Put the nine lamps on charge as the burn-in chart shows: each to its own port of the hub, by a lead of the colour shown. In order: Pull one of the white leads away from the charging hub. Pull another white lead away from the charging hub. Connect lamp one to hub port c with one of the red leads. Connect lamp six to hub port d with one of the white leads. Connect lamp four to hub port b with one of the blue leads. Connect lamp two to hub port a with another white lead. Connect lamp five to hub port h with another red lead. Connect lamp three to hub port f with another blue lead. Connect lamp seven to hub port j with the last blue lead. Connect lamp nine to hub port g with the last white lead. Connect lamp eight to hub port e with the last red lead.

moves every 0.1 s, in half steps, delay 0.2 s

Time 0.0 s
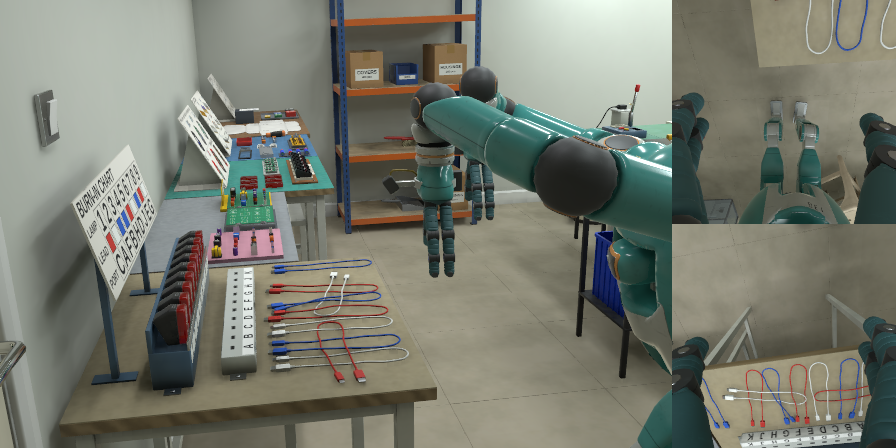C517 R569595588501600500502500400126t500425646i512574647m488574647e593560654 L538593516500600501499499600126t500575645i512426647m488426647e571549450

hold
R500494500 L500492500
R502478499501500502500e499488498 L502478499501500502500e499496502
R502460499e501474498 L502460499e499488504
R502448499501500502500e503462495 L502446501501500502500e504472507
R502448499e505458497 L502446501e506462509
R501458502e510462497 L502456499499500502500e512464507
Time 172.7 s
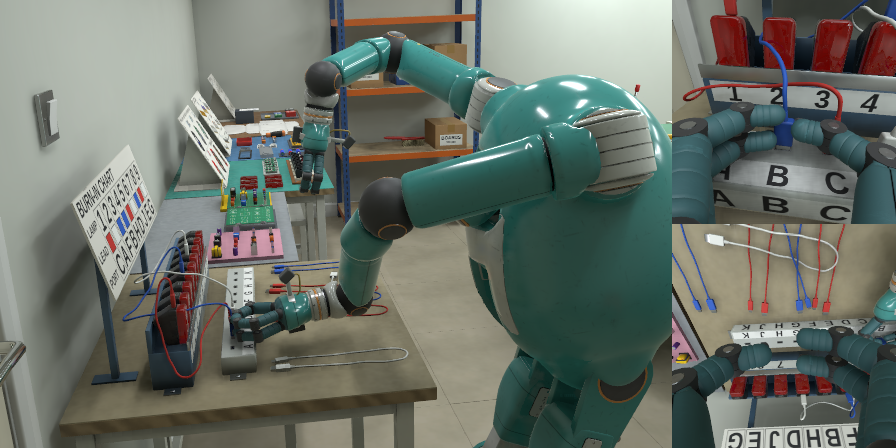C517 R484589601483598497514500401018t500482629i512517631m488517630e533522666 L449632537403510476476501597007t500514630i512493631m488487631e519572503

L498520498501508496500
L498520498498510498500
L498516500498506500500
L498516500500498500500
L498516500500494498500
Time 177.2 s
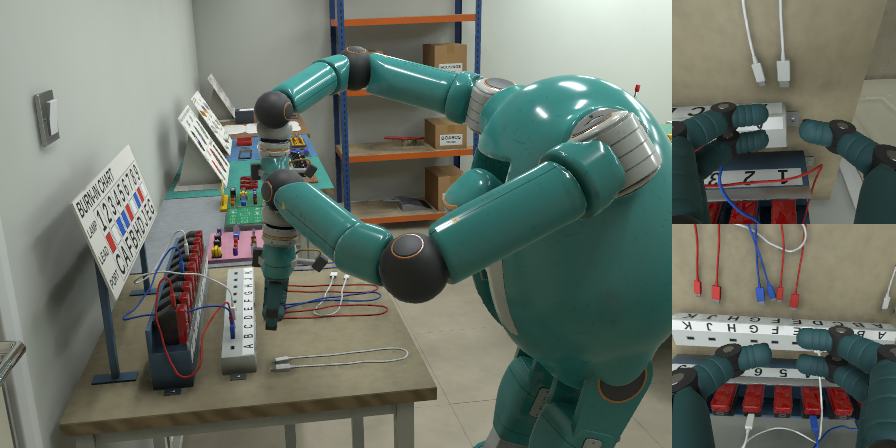C517 R469602579496600500524500403018t500482629i512517631m488517630e510529640 L469625521485599498503498400023t500520629i512480630m488481631e525583466

R493506491 L500518500
L500506500
L500500500
hold
L502504500
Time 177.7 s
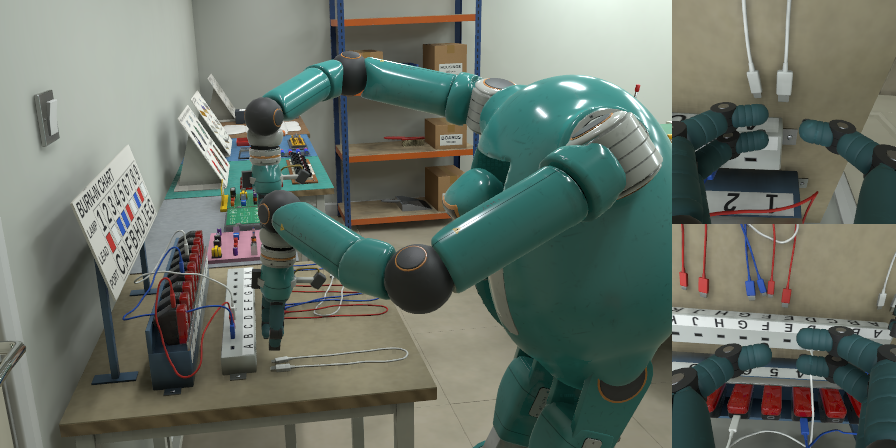C517 R466604574498600500526500404018t500482629i512517631m488517630e507531635 L469634520488599499513500401023t500520629i512480630m488481631e527586467

L510522499506500501500
L516540500512500502500
L518548498512502502500
L516542500510502501500
L508532499506500501500
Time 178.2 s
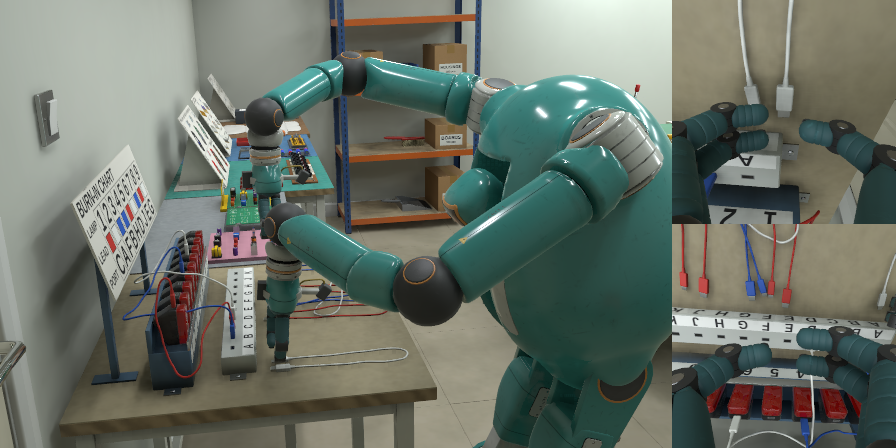C517 R466604574498600500526500403018t500482629i512517631m488517630e507531636 L472640521487599504513506401023t500520629i512480630m488481631e529590465

L502520500
L500512500
L500508498
L502504488
L503502478
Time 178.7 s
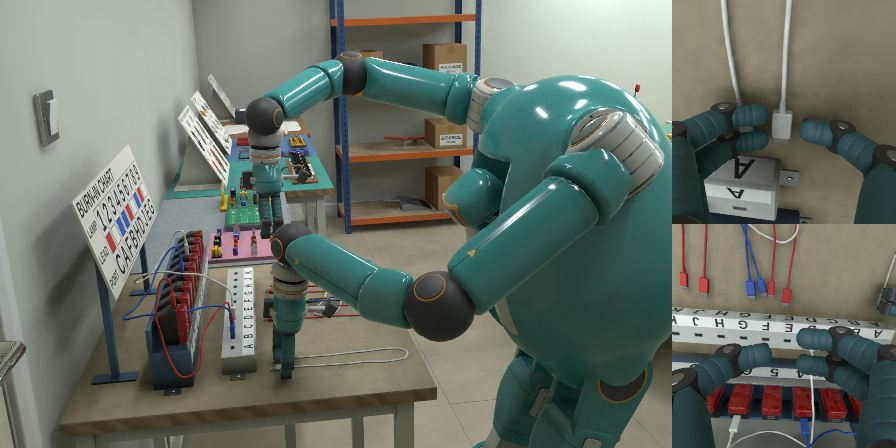C517 R466604574498600500526500403018t500482629i512517631m488517630e507531636 L473646521487599508512509401023t500520629i512480630m488481631e533595463

L503500474
L505500476
L504502486496500499500
L504504499490500499500
L505504505488500498500
